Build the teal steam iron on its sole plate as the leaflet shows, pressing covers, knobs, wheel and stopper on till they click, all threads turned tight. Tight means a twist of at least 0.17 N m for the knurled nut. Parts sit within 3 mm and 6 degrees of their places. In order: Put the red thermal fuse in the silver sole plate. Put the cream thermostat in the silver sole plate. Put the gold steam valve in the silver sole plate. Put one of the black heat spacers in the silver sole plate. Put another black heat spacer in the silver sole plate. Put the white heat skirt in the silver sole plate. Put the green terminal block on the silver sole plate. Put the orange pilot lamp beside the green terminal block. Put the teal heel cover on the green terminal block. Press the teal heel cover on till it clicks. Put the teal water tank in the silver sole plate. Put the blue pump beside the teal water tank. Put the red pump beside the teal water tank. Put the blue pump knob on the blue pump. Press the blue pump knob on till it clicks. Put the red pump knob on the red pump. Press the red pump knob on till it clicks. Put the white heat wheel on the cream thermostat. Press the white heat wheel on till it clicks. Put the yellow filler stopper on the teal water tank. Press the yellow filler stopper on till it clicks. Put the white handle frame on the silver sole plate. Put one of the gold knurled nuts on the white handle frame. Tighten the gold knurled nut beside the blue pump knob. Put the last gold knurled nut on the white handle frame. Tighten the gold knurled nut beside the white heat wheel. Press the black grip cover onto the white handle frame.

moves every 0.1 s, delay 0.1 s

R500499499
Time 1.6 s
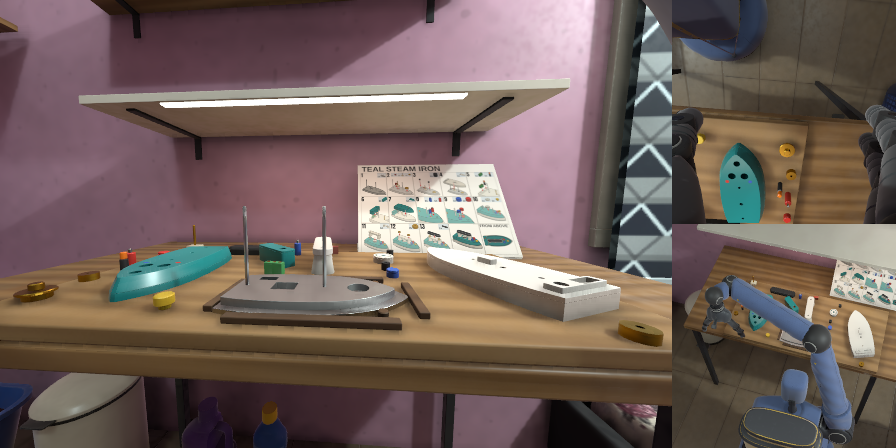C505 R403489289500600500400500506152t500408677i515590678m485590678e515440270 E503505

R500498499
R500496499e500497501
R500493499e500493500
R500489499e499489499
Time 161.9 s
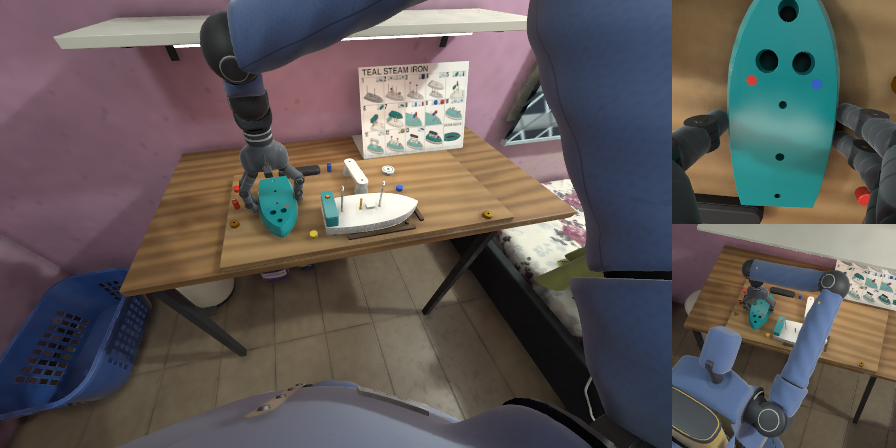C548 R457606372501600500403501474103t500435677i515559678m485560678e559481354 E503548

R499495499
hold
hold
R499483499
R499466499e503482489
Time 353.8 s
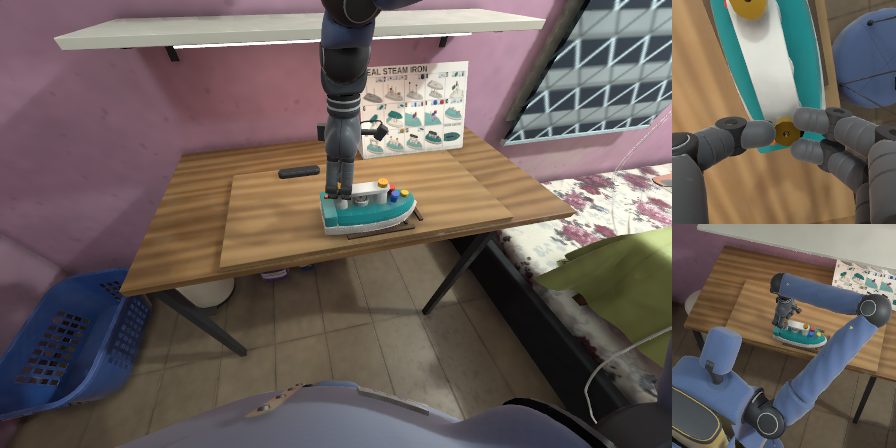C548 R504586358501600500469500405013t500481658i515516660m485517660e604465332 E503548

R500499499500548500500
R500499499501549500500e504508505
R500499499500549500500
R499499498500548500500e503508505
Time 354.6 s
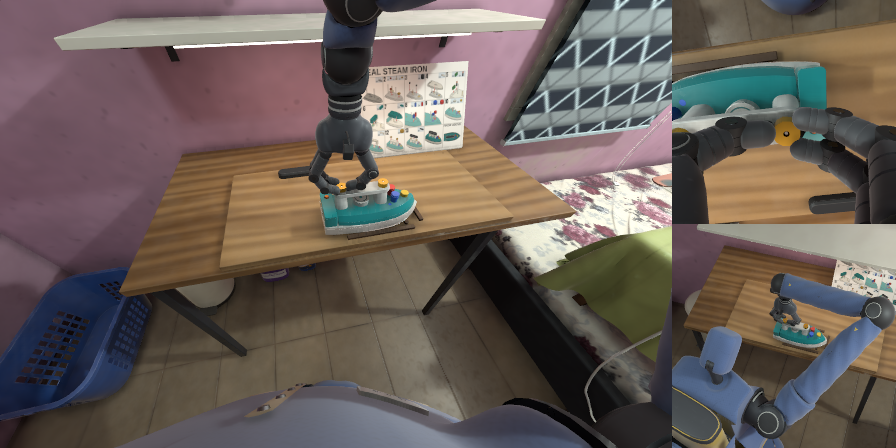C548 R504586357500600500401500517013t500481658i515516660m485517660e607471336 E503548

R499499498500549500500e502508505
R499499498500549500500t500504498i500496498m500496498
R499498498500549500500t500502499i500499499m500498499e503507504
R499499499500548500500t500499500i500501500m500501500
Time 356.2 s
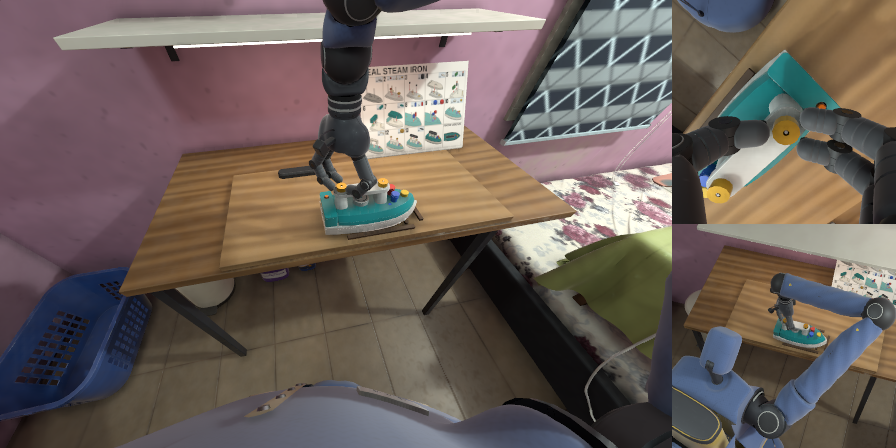C548 R504586357501600500413501549025t500476658i515523660m485523660e607472337 E503548

R499499500500451500500
R499499500500452500500e500494495
R499499500500452500500
R499498500500452500500e499493495
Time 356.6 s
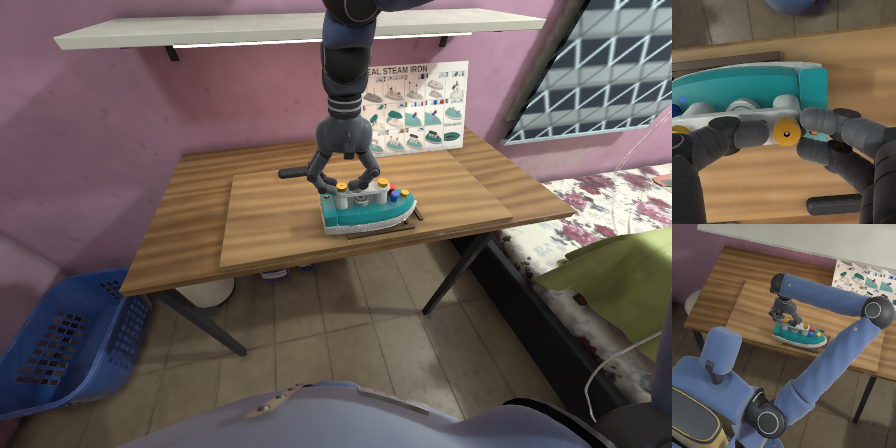C548 R504586357501600500402501480025t500476658i515523660m485523660e606469335 E503548

R499499500500451500500
R498499500501451500500
R498499500501452500500e497494496
R498499499500452500500
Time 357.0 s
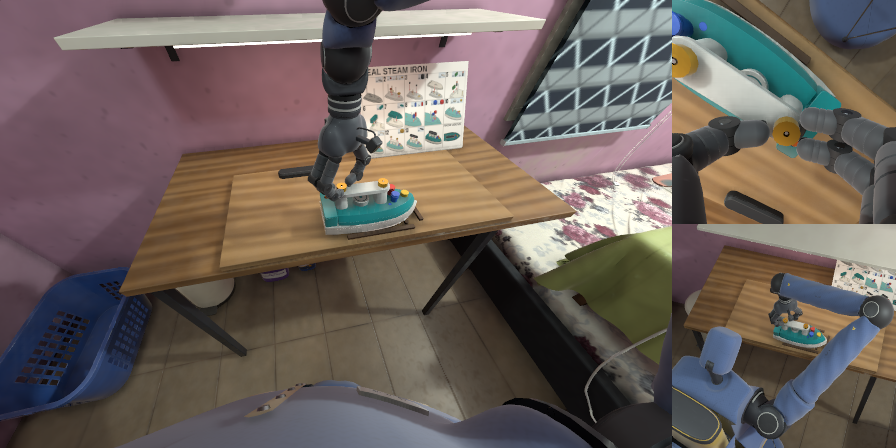C548 R504586358501600500433500426025t500476658i515523660m485523660e606467334 E503548

R498499499500452499500e496492495
R498499499500451499500
R498498499500452500500e497493495
R498499499500452500500
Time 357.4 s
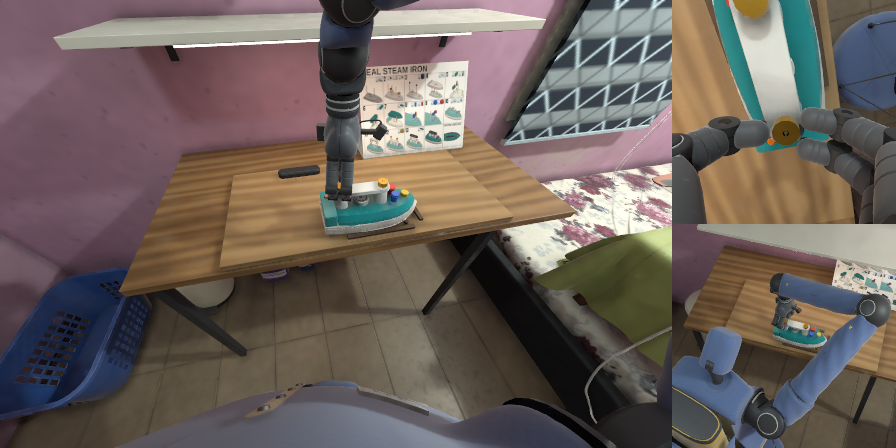C548 R503586358501600500498500400025t500476658i515523660m485523660e603463331 E503548

R499499499500452500500e498493495
R498499498500452500500
R498499498500452500500e497493494
R498499498500450500500
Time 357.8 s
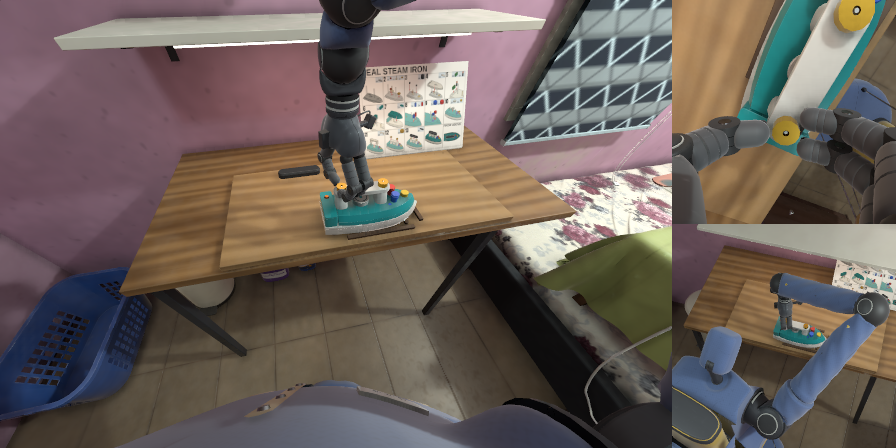C548 R503586357501600500570499428025t500476658i515523660m485523660e601459328 E503548

R498498498500449500500e497492494
R499499498500449500500
R499499499500450500500e497492494
R499499499500450500500
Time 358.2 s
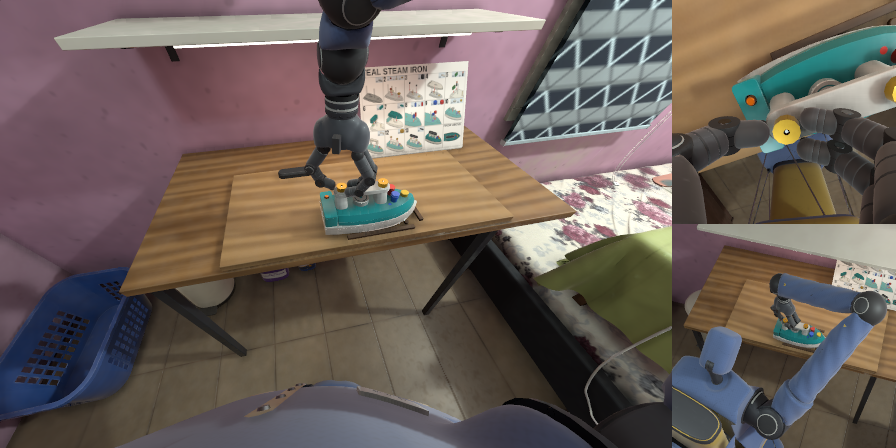C548 R503587357501600500600499494025t500476658i515523660m485523660e599455326 E503548

R499498498500451500500e497492493
R499499498500451500500
R499499498500451500500e497492493
R500499498500452500500t500501501i500499500m500499500
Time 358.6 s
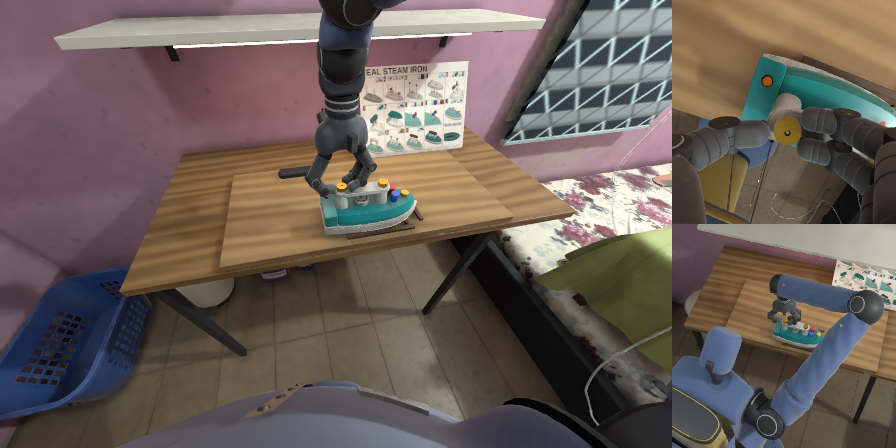C548 R503586357501600500584499555025t500476658i515523660m485523660e598453323 E503548

R500499499500452500500t500502500i500498499m500498499
R500499499500451500500t500501500i500499500m500499500e496493493
R500499499500462500500t500505500i500495500m500495500
R499498498500481500500t500504500
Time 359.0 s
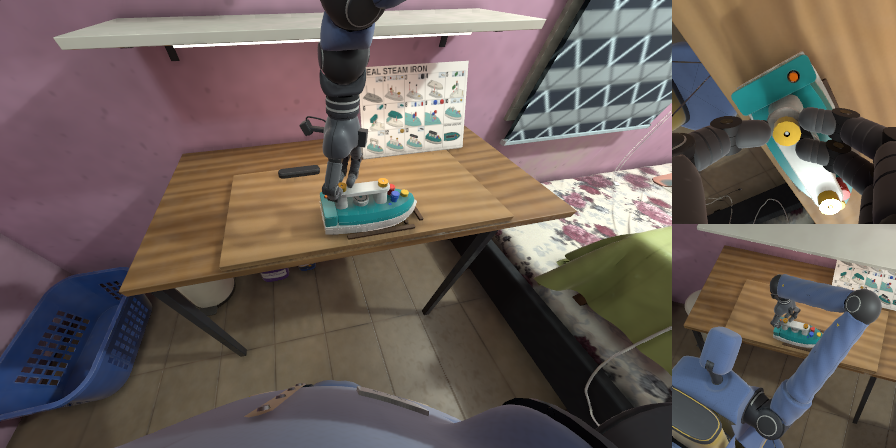C548 R503586357501600500524500597021t500478658i515521660m485521660e595448320 E503548

Rt500504500i500495500m500495500
Rt500503500i500495500m500500499
Rt500499499i500499499m500499499
Rt500501498i500498498m500497498
Rt500502498i500497498
R499499499
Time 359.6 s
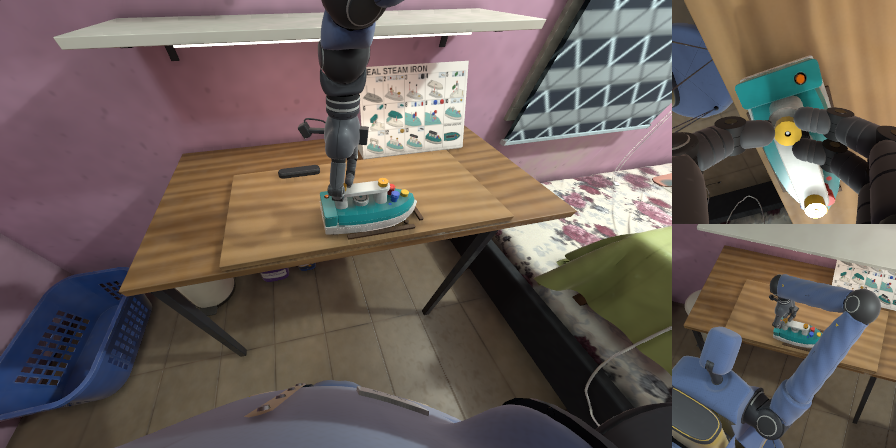C548 R503586357501600500520500598015t500481658i515518660m485518660e595448319 E503548

R499499499500511500500t500503499m500497499
R498499499500530500500e504505506
R498498500500543500500t500503499i500497498m500496499
R498498500501548500500i500496498
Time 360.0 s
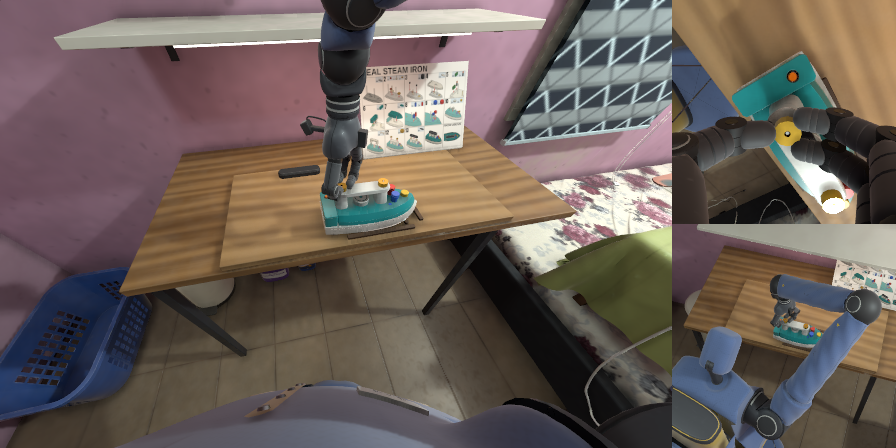C548 R503587357501600499554500584013t500481658i515517660m485518660e596450321 E503548

R498499500501549500500t500504498m500495499e506510507
R498499500500549500500i500496498
R499498500500549500500
R499499500500549500500m500496498e506509507
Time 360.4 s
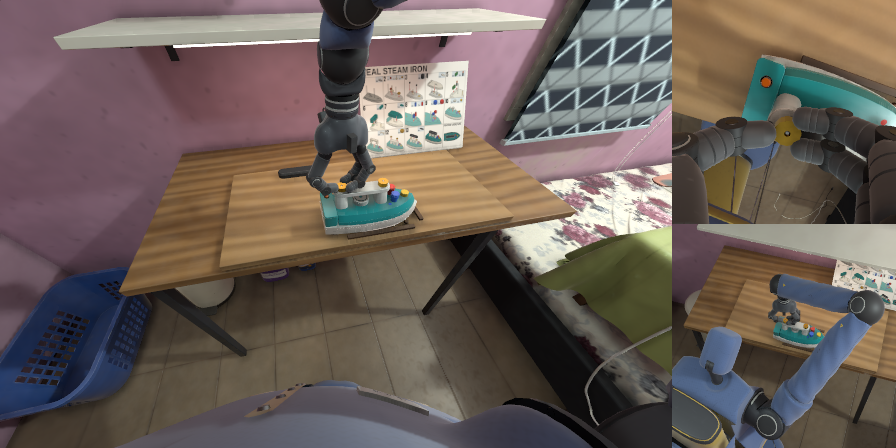C548 R503586357501600500596499528013t500481658i515516660m485517660e599454325 E503548

R499499500500550500500
R499498500501550500500
R500499500501550500500e506509507
R500499499500549500500
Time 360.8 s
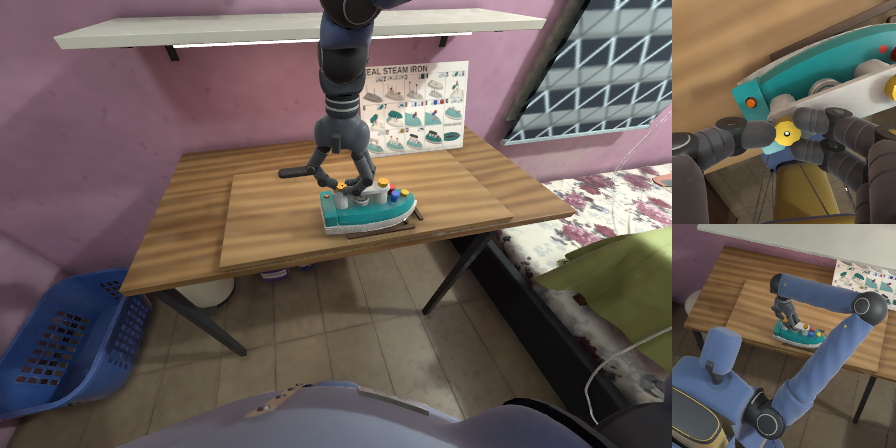C548 R503586357501600500590499457013t500481658i515516660m485517660e601457327 E503548

R500498499500548500500e505508506
R500498500500548500500t500506498i500495497m500495498
R500498499500549500500e504509506
R500498499500549500500
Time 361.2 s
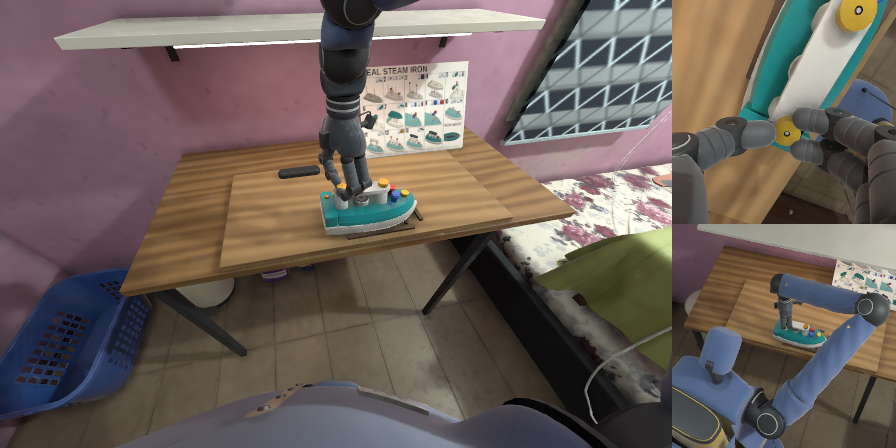C548 R503587358500600500540500408012t500482658i515516660m485517660e603461330 E503548

R500498499500549500500e504509506
R500498499500548500500
R499498499500548499500e503508505
R499499499500548499500
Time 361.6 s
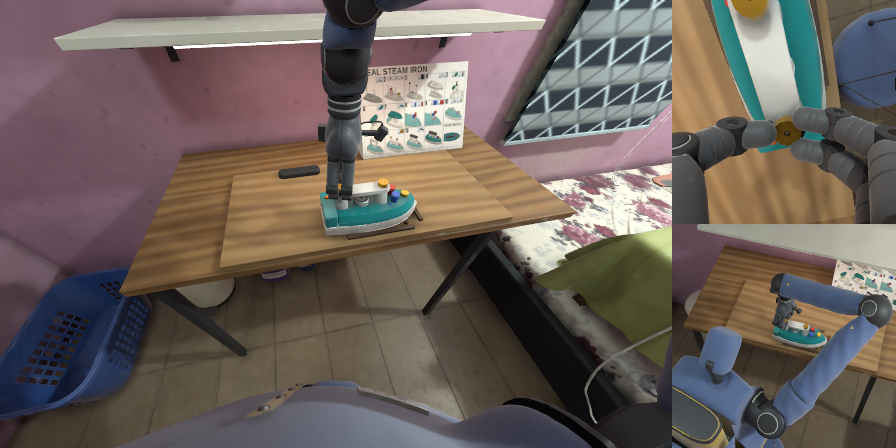C548 R504587358500600500479500402012t500482658i515516660m485517660e605464331 E503548

R499499498500549500500e504508505
R500498498500549500500
R500498498500549500500
R499498498500549500500e503508504
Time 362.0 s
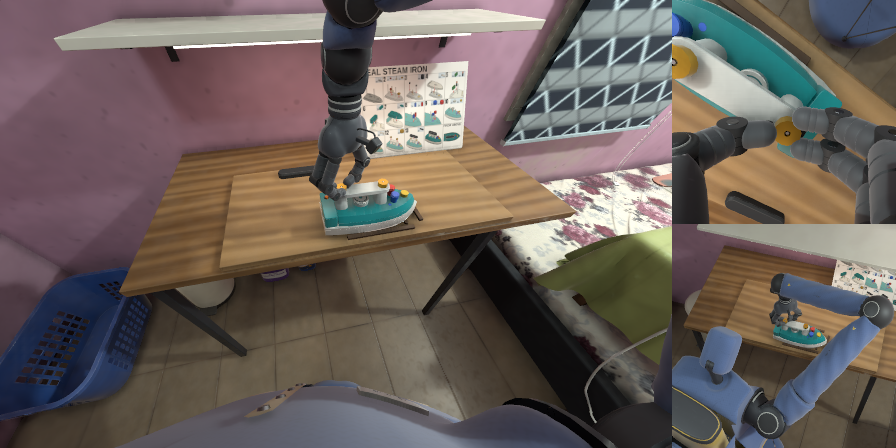C548 R504587357501600500415500447012t500482658i515516660m485517660e606468334 E503548

R499498499500549500500
R499498499500549499500
R499498499500548500500e503508505
R499499498500548500500
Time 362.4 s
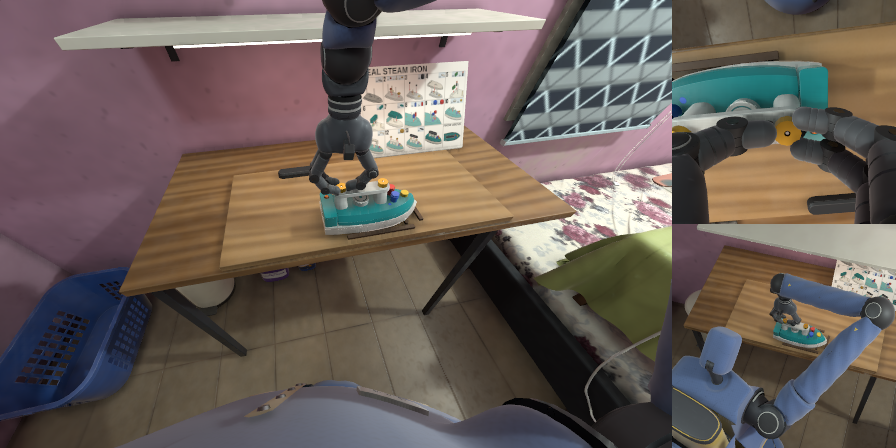C548 R504587357501600500401501516012t500482658i515516660m485517660e607471336 E503548

R499498498500549500500e503508504
R498498498500549500500t500504498m500495498
R498498498500549500500t500502499i500498499m500498499e503508504
R498498498500548501500t500499500i500501500m500501500
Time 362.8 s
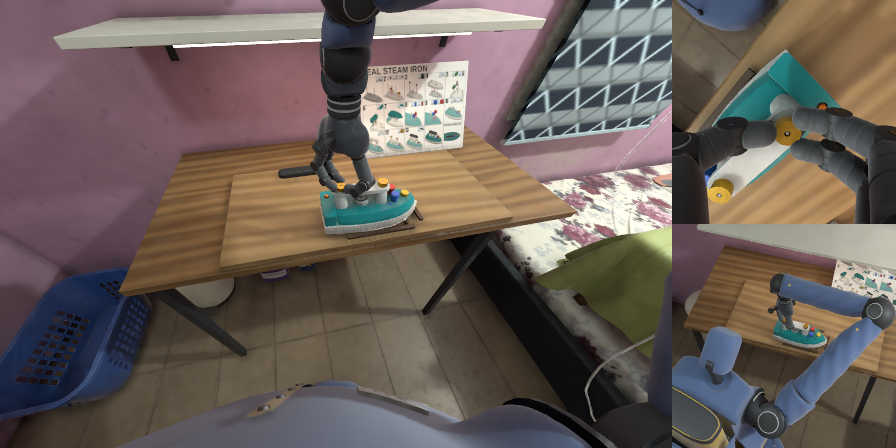C548 R504586357501600500429501570012t500482658i515516660m485517660e607473337 E503548

R499499499500540500500t500498500i500502500m500502500e504506503
R499499499500521500500t500497500i500503500m500503500
Rt500496500i500504500m500504500
Rt500496500i500506499m500504500
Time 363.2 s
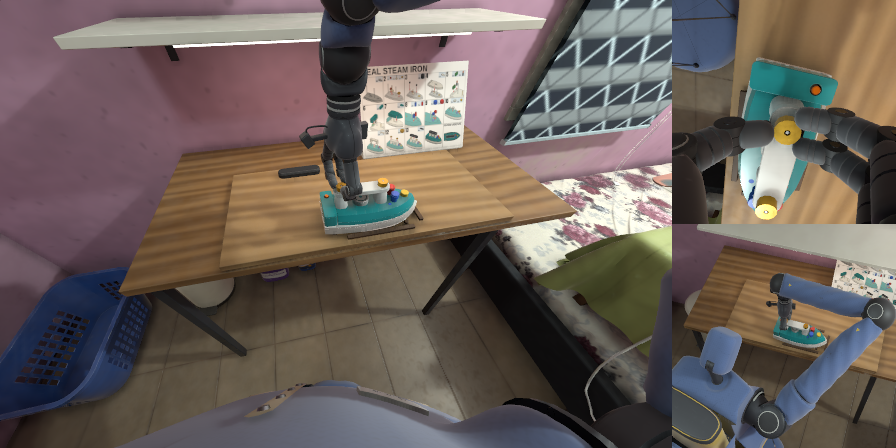C548 R504586357501600500467500595018t500479658i515519661m485519660e608475338 E503548

Ri500504499
hold
R499499499500491500500
R499499499500472500500
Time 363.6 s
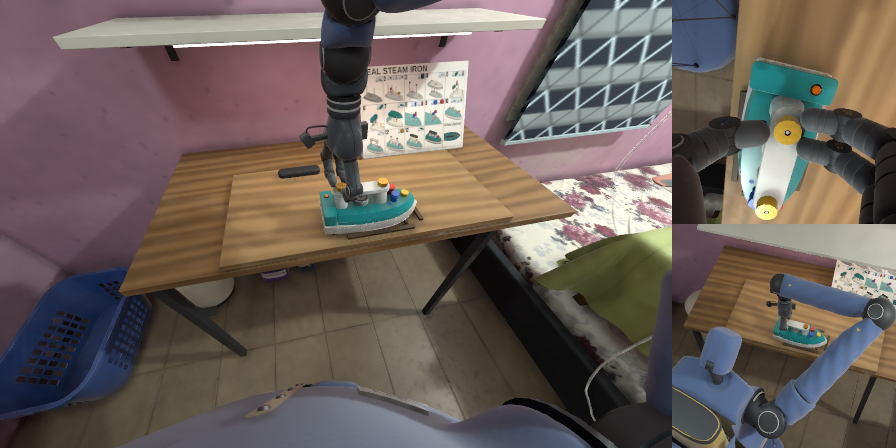C548 R504586357501600500466500594025t500476658i515523660m485523660e608475338 E503548

R500499500500457500500e501496497
R500499500500452500500
R499498500500452500500e499493495
R499499500500452499500
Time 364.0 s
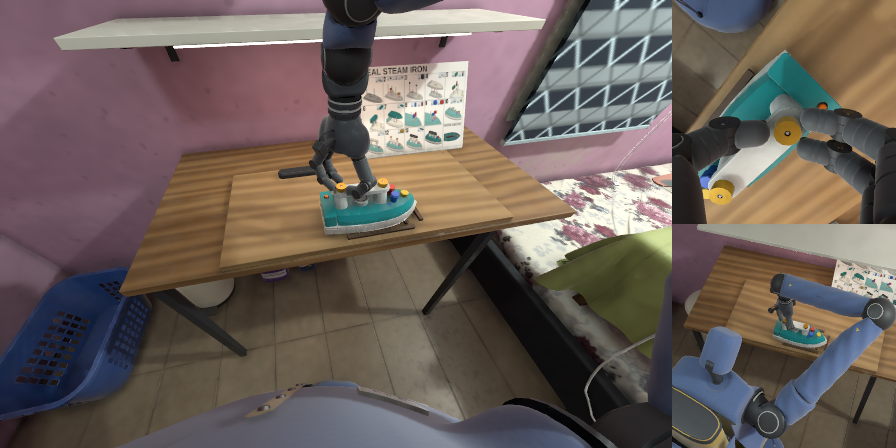C548 R504587357501600500414501551025t500476658i515523660m485523660e608472337 E503548

R499498500500451499500e498493496
R499499499500451500500
R499499500500451500500e500494495
R499499500500451500500
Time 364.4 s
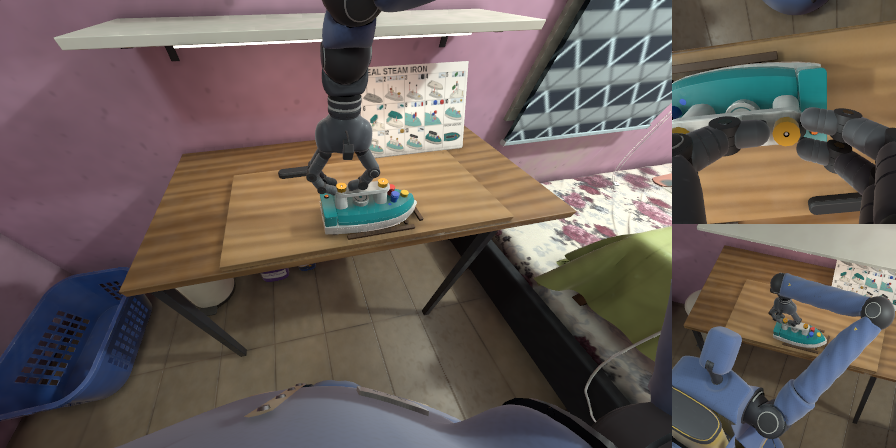C548 R504587357501600500402501482025t500476658i515523660m485523660e607469335 E503548

R498498500500451500500e498493495
R499499500500452500500
R499499499501452500500e498493495
R498499499501451500500
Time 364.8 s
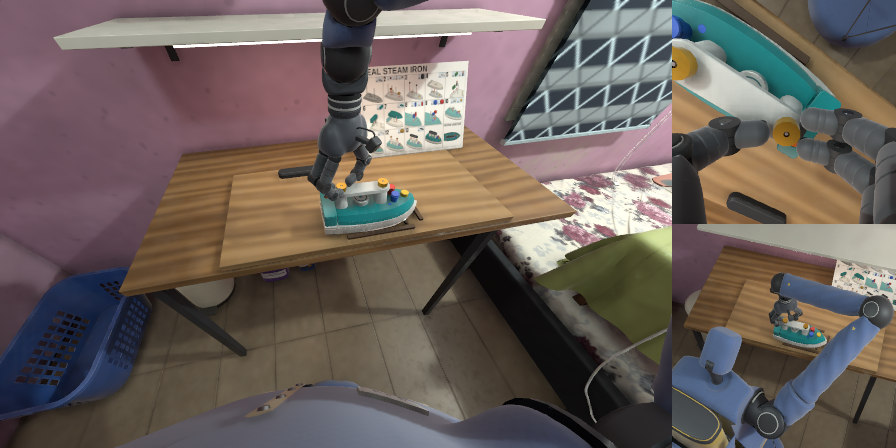C548 R504586358501600499431500427025t500476658i515523660m485523660e606467333 E503548

R498499499500452499500
R498499500500452499500e496494497
R498499500500451500500
R498499498500451500500e498492494
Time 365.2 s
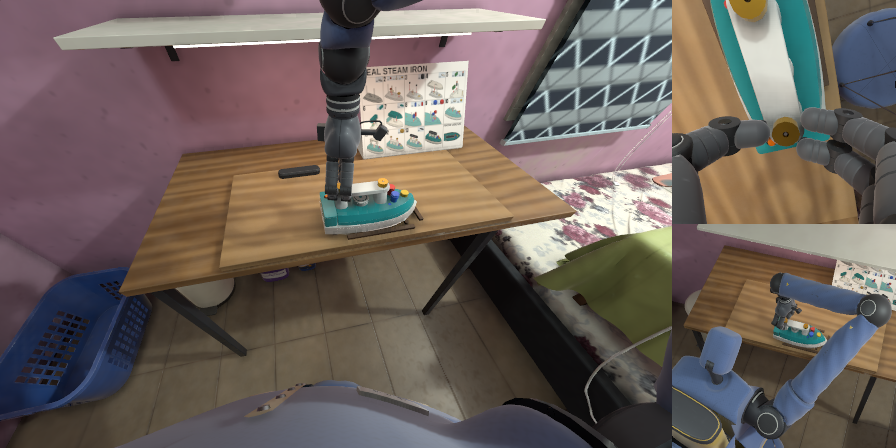C548 R503587358501600500495500400025t500476658i515523660m485523660e604464332 E503548

R499499498500452500500
R498498498500452500500e497492494
R498499499500452500500
R498499499500451500500e496492495
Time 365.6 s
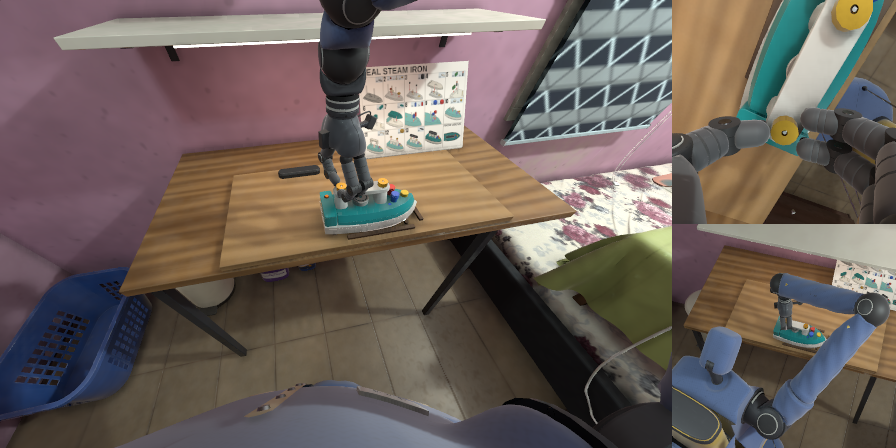C548 R503587358501600500562499422025t500476658i515523660m485523660e602460329 E503548

R498499498500451500500
R499499498500451500500
R499499498500452500500e497493494
R499498498500452500500
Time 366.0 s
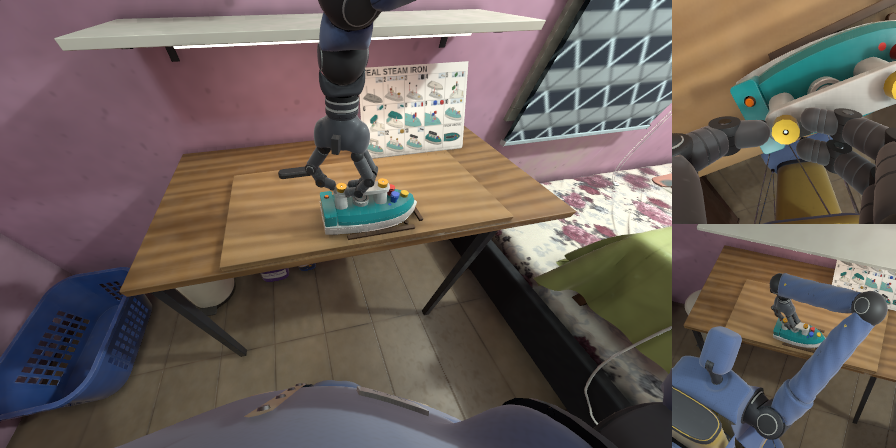C548 R503587357501600499598499482025t500476658i515523660m485523660e600457327 E503548

R499498498501452500500e497492493
R499499499500451500500
R499499499500451500500e497493493
R499499499500451500500
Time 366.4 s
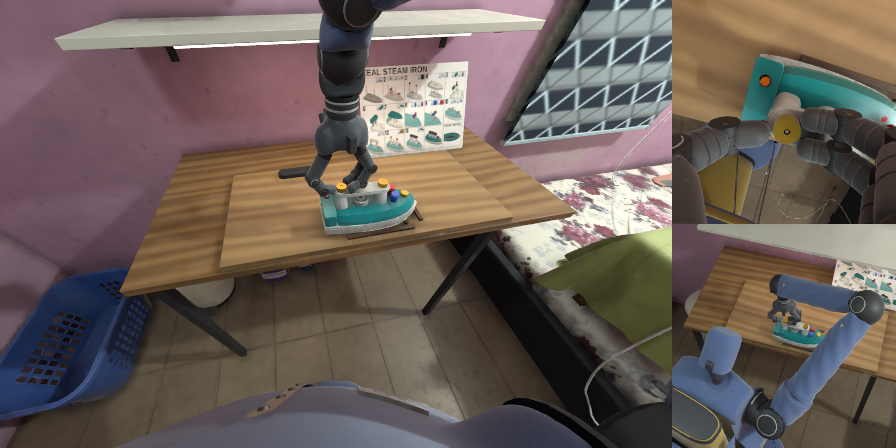C548 R503587357501600500586499550025t500476658i515523660m485523660e598453324 E503548

R500499498500452500500t500501500i500498500m500499500e497492493
R500499498500452500500
R500499498500458500500t500506500i500495500m500495500
R499499499500475500500t500505500i500495500m500495500
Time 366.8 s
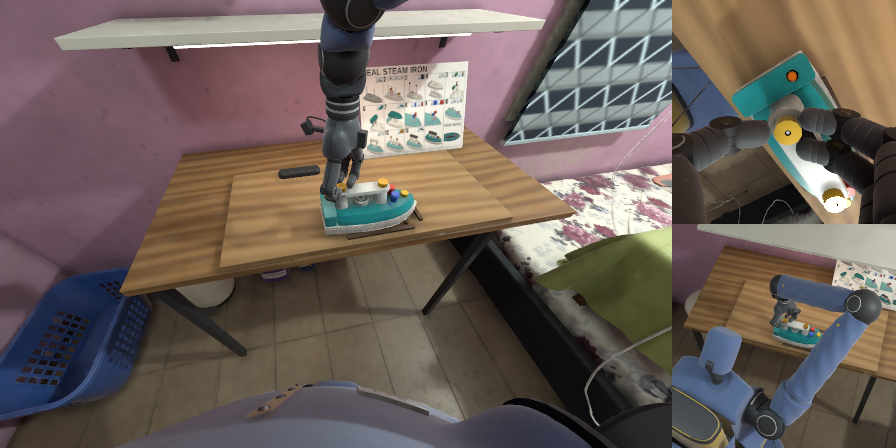C548 R503587357501600500527500596021t500478658i515521660m485521660e596449320 E503548

R499499499500491500500i500495500m500495500
R499499499t500503500i500499500m500499500
Rt500499499i500499499m500499499
Rt500502498i500497498m500497498
Rt500504497i500495497m500495497
Rt500504498i500496498
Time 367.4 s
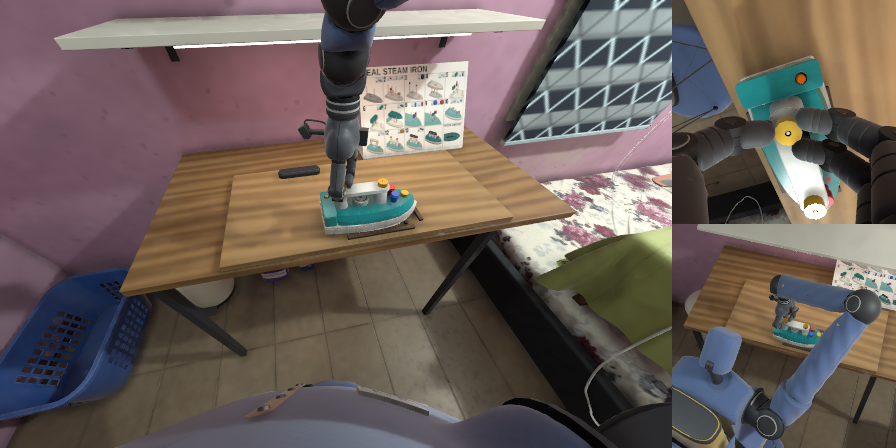C548 R503587357501600500519500598015t500481657i515519660m485518660e596449320 E503548

R499498499500506500500t500504498i500495498m500495498
R499498499500524500500t500503499m500496499e502503502
R498498499500540500500i500496499
R498499499500548500500m500497499
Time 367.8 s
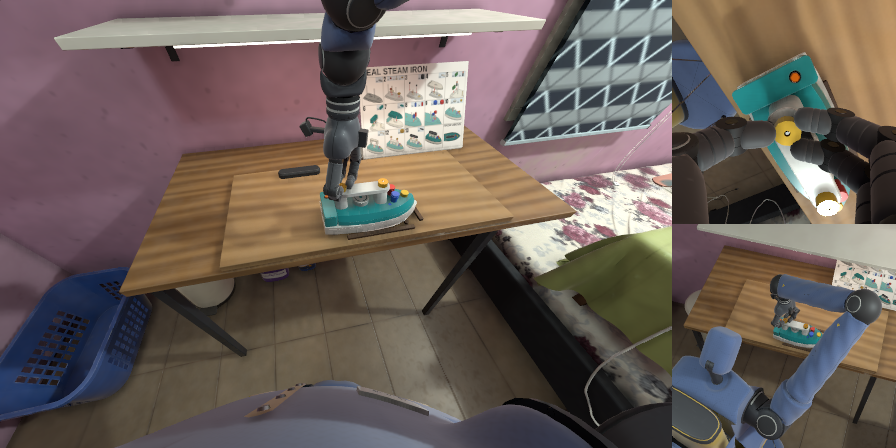C548 R503587357501600500549500587014t500481658i515518660m485517660e596450321 E503548

R499499500500549500500m500496498e506510508
R499499500500549500500t500504498i500496498
R499499499500549500500i500496498m500496498
R499499500500549500500e505509508
